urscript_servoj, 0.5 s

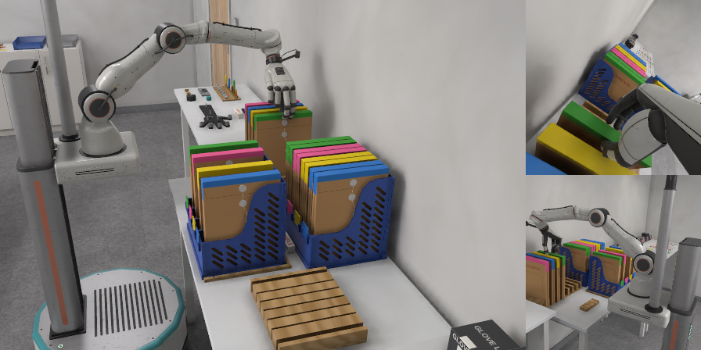R joints -8 47 54 -69 104 72, 771 -36 331, 0 0 -100, -2 -100 0, 36, tips 21 38 177, 34 95 178, 9 95 178, -14 57 94, -30 55 85. Torso joints 593. Base. Camera 111 -1868 958, 27 87 -42, 96 -30 0
servoj([-0.1405, 0.8206, 0.9500, -1.2107, 1.8142, 1.2523])
rq_move(188)
set_thumb([0.021, 0.038, 0.177])
set_index([0.034, 0.095, 0.178])
set_middle([0.009, 0.095, 0.178])
set_ring([-0.014, 0.057, 0.094])
set_little([-0.030, 0.055, 0.085])
set_torso([0.593])
set_base([0.000, 0.000, 0.0000])

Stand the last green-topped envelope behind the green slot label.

servoj([-0.1404, 0.8175, 0.9600, -1.2076, 1.8065, 1.2610])
rq_move(207)
set_thumb([0.021, 0.043, 0.177])
set_index([0.034, 0.090, 0.178])
set_middle([0.009, 0.089, 0.178])
set_little([-0.030, 0.055, 0.084])
set_base([0.000, 0.000, 0.0001])
